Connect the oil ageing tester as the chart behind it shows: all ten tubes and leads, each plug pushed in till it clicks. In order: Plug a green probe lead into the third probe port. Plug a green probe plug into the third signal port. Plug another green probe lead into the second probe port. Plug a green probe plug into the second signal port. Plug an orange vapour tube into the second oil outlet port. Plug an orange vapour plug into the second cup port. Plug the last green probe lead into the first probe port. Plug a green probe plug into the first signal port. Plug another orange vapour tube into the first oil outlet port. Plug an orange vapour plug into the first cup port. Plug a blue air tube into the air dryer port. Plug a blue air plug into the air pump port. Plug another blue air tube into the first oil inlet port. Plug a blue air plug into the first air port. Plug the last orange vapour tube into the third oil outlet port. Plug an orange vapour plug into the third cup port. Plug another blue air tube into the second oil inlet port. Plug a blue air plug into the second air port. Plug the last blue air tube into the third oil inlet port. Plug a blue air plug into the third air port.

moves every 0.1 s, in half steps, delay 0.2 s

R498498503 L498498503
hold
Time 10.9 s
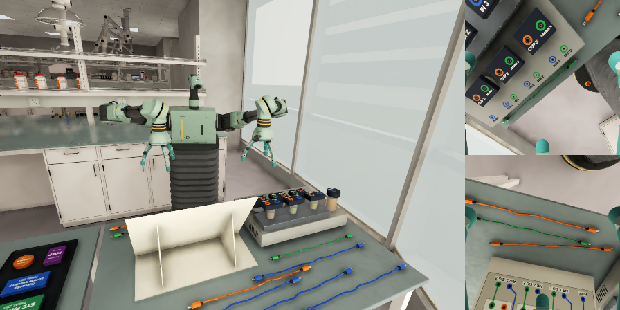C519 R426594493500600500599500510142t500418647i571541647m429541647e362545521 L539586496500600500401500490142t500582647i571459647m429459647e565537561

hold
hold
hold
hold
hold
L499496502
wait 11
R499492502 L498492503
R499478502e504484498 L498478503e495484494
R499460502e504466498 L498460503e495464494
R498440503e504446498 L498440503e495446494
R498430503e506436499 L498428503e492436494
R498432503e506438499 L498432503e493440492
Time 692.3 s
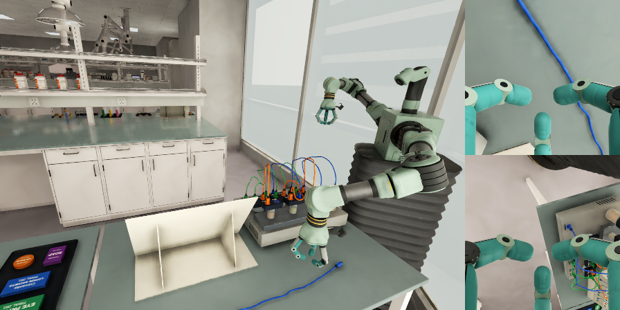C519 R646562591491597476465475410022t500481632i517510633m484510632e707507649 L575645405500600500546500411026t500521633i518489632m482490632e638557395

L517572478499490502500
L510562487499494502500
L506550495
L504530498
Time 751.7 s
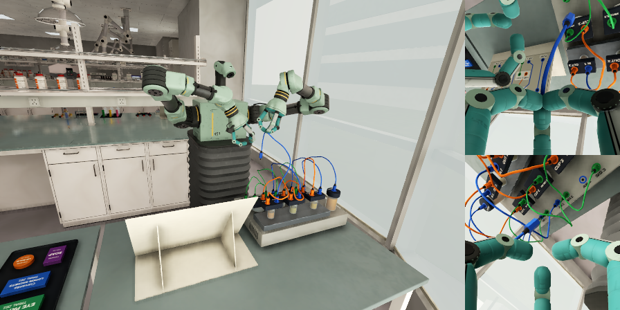C519 R526570504554584504454526585023t500480633i517510633m483510633e433505472 L541554491464590477576543549000t500508633i507496633m494496633e613527544

hold
hold
hold
hold
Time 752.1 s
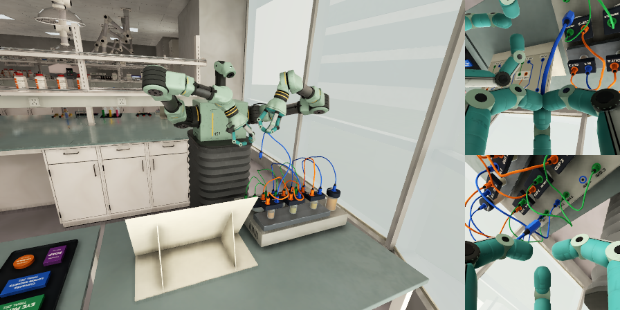C519 R526570504554584504454526585023t500480633i517510633m483510633e433505472 L541554491464590477576543549000t500508633i507496633m494496633e613527544

hold
hold
hold
hold
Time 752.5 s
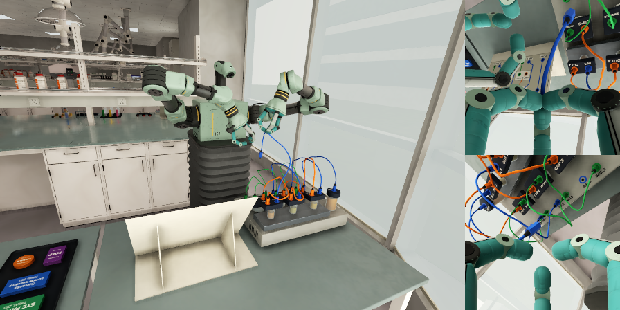C519 R526570504554584504454526585023t500480633i517510633m483510633e433505472 L541554491464590477576543549000t500508633i507496633m494496633e613527544

hold
hold
R506504502t500495500i504503500m496502500
R515512504498500499500t500490501i509505500m491505500
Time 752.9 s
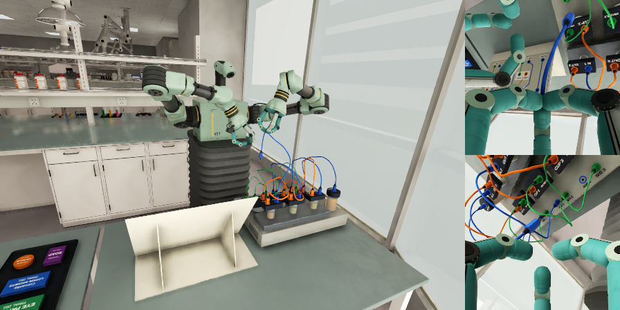C519 R526570504554584504454526585023t500480633i517510633m483510633e433505472 L541554491464590477576543549000t500508633i507496633m494496633e613527544

R534528506t500491500
R549538505m495503500
R556546505e574522489
R555546507498500499500e572522492
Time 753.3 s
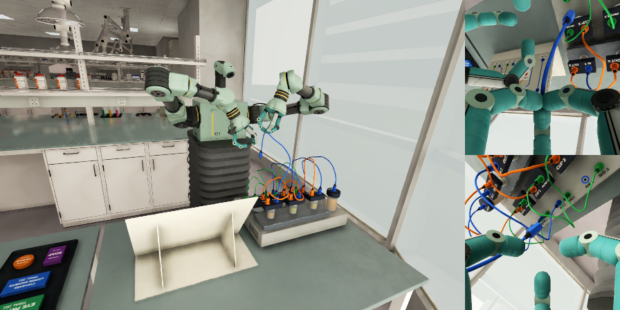C519 R531574504554584503454527585043t500471633i525514633m475514633e438506470 L541554491464590477576543549000t500508633i507496633m494496633e613527544

R546544505
R536538505
R525528504
R516518502
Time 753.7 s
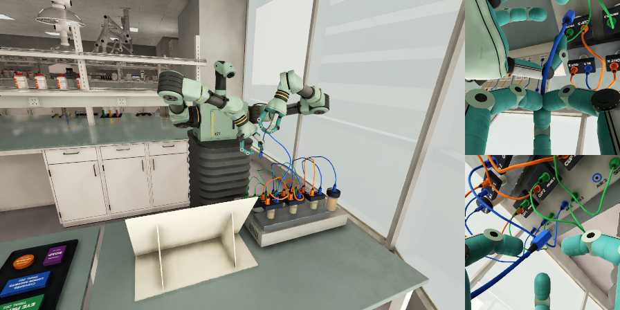C519 R539582505555584503454527584043t500470633i526515633m475515633e449510469 L541554491464590477576543549000t500508633i507496633m494496633e613527544

R506510502
hold
hold
R498498503
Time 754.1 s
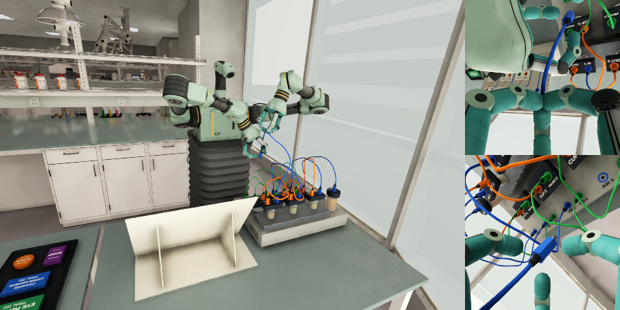C519 R541584505555584503454528584043t500470633i526515633m475515633e452512469 L541554491464590477576543549000t500508633i507496633m494496633e613527544

hold
hold
hold
R499498502t500503500i499500500m501500500
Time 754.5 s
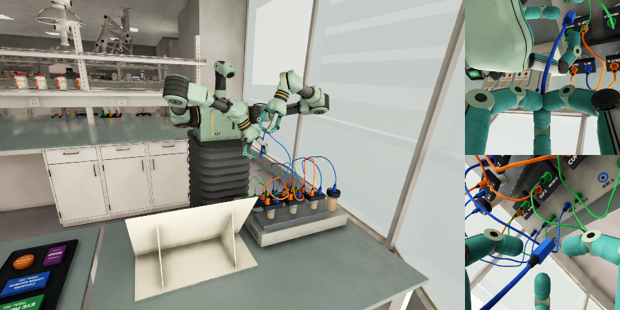C519 R541584505555584503454528584043t500470633i526515633m475515633e452512469 L541554491464590477576543549000t500508633i507496633m494496633e613527544

R501502498t500507500i495497500m505498500
R506506495
Ri495497500m504497500
Rt500503500i495497500m504497500
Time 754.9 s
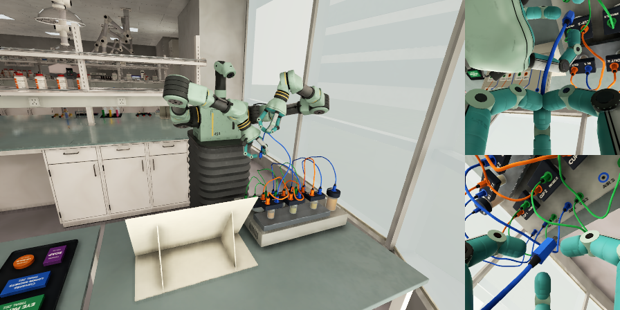C519 R541584505555584503454528584035t500476633i523513633m478513633e452512469 L541554491464590477576543549000t500508633i507496633m494496633e613527544

Ri495497500m504497500
R499498502t500503500i495497500m505497500
Rt500503500i495497500m505497500
Rt500504500i495497500m505497500
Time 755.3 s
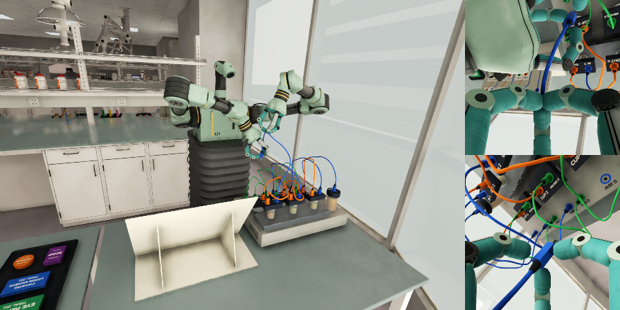C519 R542585504555584503454528584025t500479633i517510633m482510633e453513468 L541554491464590477576543549000t500508633i507496633m494496633e613527544

Rt500504500i495497500m505497500
Rt500504500i495497500m505497500
Rt500505500i495497500m505497500
Rt500500499i498499499m501499499
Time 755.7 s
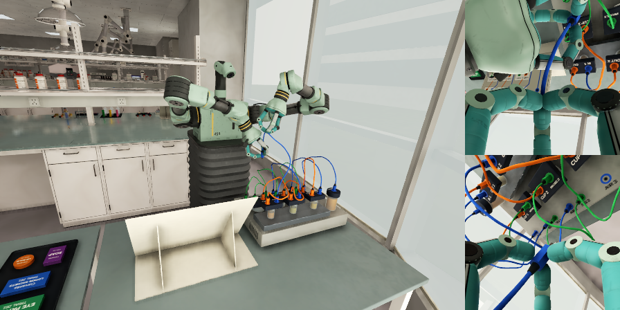C519 R542585504555584503454528584013t500483633i511506634m488507633e453513468 L541554491464590477576543549000t500508633i507496633m494496633e613527544

Rt500506495i491495492m509495492
Rt500512490i483491484m517490484
Rt500516488i479488479m521488480
Rt500515490i480489481
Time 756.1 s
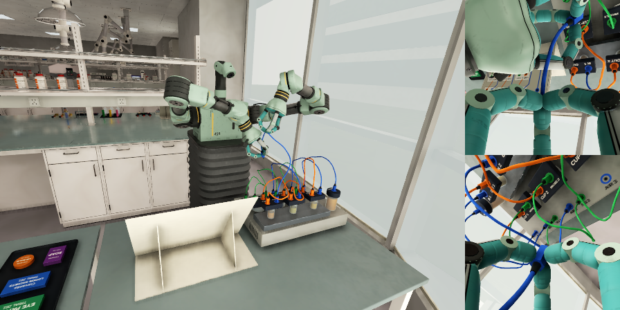C519 R542585504555584503454528584009t500486631i509505632m489506632e453513468 L541554491464590477576543549000t500508633i507496633m494496633e613527544

Rt500513491
Rt500510495i484492487m517491487 Lt500485487i481511481m519512480
Rt500509496i486493488m516492488 Lt500497494i493504491m507504490
Lt500511498i508495498m492496497
Rt500509495 Lt500516501i514492500m486492499
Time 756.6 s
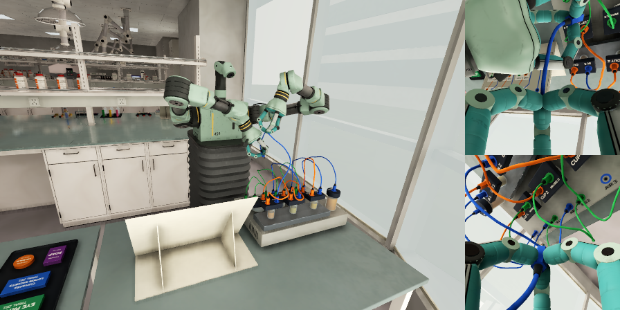C519 R542585504555584503454528584008t500486631i509505632m489505632e453513468 L541554491464590477576543549000t500508633i507496633m494496634e613527544

Lt500517502i515491502m484491501
Lt500508501i509495502m490495502
Lt500502500m497498501
Lt500499500
